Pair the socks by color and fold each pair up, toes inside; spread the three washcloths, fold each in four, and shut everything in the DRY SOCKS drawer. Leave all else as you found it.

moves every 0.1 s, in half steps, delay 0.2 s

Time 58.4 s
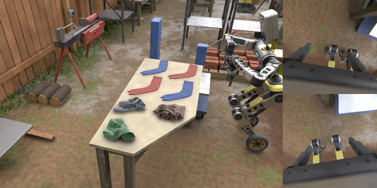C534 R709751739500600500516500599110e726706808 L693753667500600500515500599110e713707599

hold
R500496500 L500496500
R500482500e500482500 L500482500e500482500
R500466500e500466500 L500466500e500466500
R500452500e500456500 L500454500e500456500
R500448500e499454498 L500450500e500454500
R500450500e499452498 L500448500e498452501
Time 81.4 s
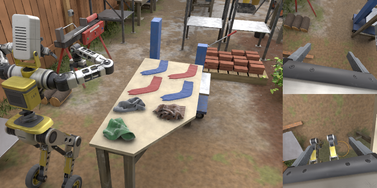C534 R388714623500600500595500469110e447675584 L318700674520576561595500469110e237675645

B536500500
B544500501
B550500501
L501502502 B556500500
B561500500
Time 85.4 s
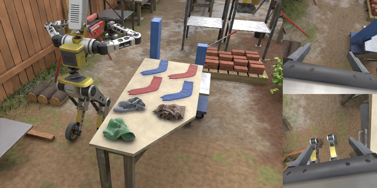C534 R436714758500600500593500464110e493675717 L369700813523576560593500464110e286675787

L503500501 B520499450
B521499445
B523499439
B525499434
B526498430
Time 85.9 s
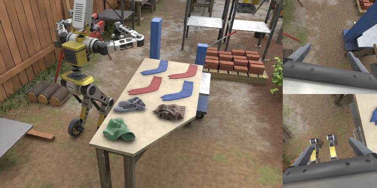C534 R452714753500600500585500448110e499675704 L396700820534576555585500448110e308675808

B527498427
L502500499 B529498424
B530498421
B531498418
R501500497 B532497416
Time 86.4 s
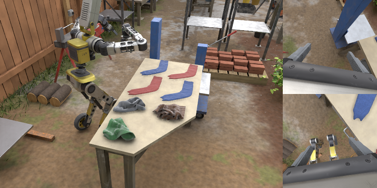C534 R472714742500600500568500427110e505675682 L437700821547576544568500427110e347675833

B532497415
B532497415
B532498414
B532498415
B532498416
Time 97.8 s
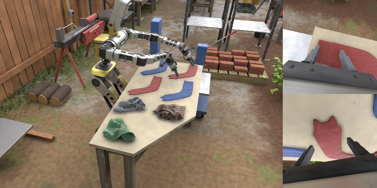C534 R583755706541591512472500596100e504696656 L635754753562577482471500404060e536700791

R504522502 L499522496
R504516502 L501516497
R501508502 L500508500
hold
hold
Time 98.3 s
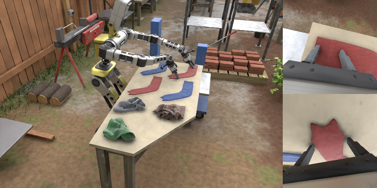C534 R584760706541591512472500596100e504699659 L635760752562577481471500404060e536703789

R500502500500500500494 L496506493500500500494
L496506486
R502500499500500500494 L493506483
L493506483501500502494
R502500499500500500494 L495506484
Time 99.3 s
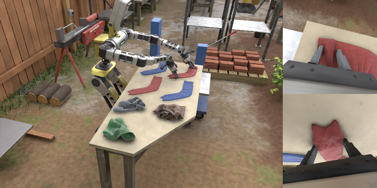C534 R584761706541590512472500596076e504699658 L634760748562576481471500404036e536703788

R502502499500500500494
L498506501500500500494
R501502502498500501494
L498506501499500503494
R501500502500500500494
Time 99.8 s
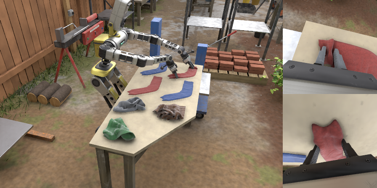C534 R584761706541590512472500596058e504699658 L633759747562576481471500404024e536703788

L500506500501500502494
R500502500500500500494
L498506501501500502496
R500502500500500500494
L498506501500500500497
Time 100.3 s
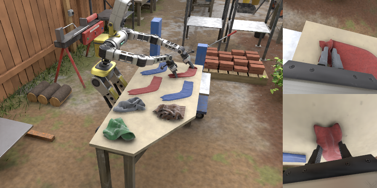C534 R584761706541591512472500596046e504699659 L633759747562576481471500404009e536703788

R500500500500500500494
L499506503501500502497
R502500499500500500494
hold
R500502500500500500494 L500506500501500502504
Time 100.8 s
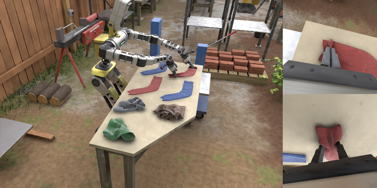C534 R584761706541591512472500596028e504699659 L633759747562576481471500404004e536703788

hold
R500502500501500502494
hold
R500500500500500500494
L499506503
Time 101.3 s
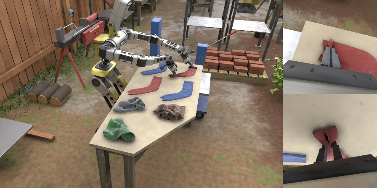C534 R584761706541591512472500596017e504699659 L633760747562576481471500404004e536703788

R502502499500500500497
hold
R501502502500500500497
hold
hold
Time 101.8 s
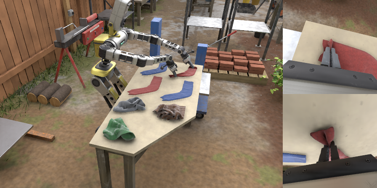C534 R584761706541590512472500596005e504699658 L633759747562576481471500404004e536703788

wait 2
R497482499498500501504 L497486502
R494462499 L494466502e500478519
R489438498500500500500 L489440498e500466529
R483428497 L482426495e497462535
R478430495 L477430491
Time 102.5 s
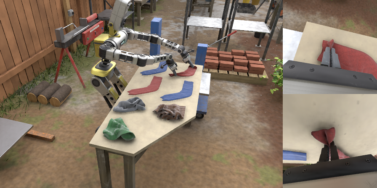C534 R584757706541591511472501596005e504697657 L633756747562577481471500404004e536701790

R475438490499498503500 L472440487500498500500
R468446480 L466448477501498502500
R462452468499498503500 L460450469499498503500
R454454456499498503500 L452452460499498503500
R448458446501498504500 L447456451
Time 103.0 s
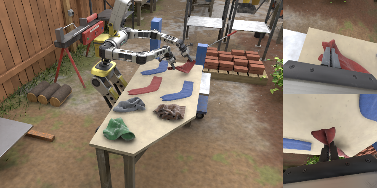C534 R577739704540591512471500596005e503688648 L626739744561577482472500404004e535693798

R445462438498498504500 L444462444501498502500
R445468434498498504500 L441468438
R443476435 L439476440501498502500e508484480
R442484437501498504500 L441484443501498502500e507484481
R444492441499498506500 L442490445501498504500
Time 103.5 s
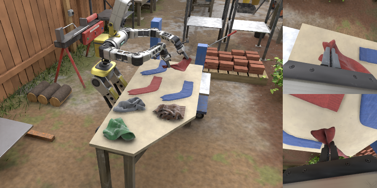C534 R563728689538592512469500595005e495683629 L611728730561578483474500404004e536689798

R448498443498498504500 L443498446
R447500444499498503500 L446500447
R447500444499498503500 L446502447501498502500
R447502444498498504500 L443502446
R447502444e441496457 L444502448
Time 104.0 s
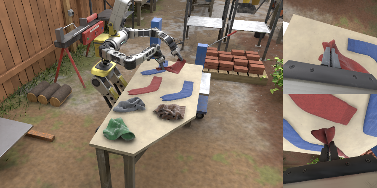C534 R549726673535593512468500595005e482682613 L596725715559579485475500403004e538687791

R447502444499498503500e439496461 L444502448499498503500
R447502444499498503500e435500463 L445502445
R446502442499498506500e432502466 L444502444
R444502441e428500471 L442502445501500502500e503494446
R444502441 L442502445e501494447
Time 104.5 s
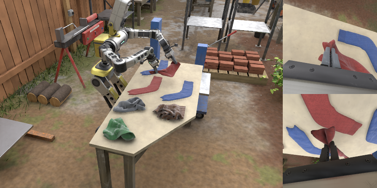C534 R534727658533594511466500594005e465682601 L581726701558580486477500403004e540688780

R444504441499500503500 L444502444501498502500e498500442
R444504441498498504500 L444506444e496500438
R444506441498498504500 L443506442499498503500
R443506439498498504500 L441506443
R444506441 L442504445
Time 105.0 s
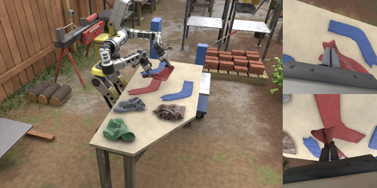C534 R519727642530595511466500594005e444682594 L566727686557581487478500403004e539687765

R455506453499500503500 L453506454501500502500
R468506466499500503500 L467504464
R484504482 L484502482
hold
hold
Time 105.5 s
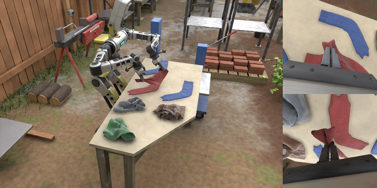C534 R506729629528596510465500594005e426684593 L552728673556582488478500402004e536688750

R500500500
L500500500500498500500
hold
hold
hold
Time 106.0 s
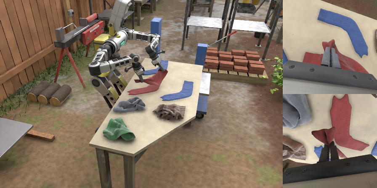C534 R505729628527596510465500594005e425684593 L552728672556582487478500402004e536688749

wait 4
R496506505 L496508505
R490514511 L490516511
R483524518 L483526518
R480532520 L478532521
R478536521 L479536523e503514515
R481536522 L481536522
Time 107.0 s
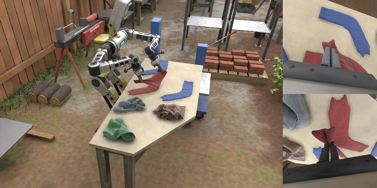C534 R504732630528596510465500594005e424684593 L550731674556582488479500402004e536690751

R481538522 L480538520
R480540520 L480540520
R482538519 L483538521
R482538519 L482540519
R484540515 L485542517
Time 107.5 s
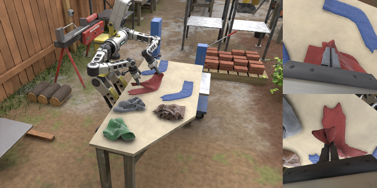C534 R498742636527596510465500594005e421685594 L544741680556582488479500402004e537695755

R487542513 L488542515
R490544511 L490542511
R491544508 L493544507e497514502
R493538504 L496538505e497512502
R498526504 L497526502
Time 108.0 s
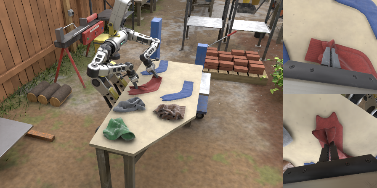C534 R494753640528596510465500594005e421687594 L540752684556582488479500402004e536702758

R501514502 L498514501
hold
R499500498
hold
hold
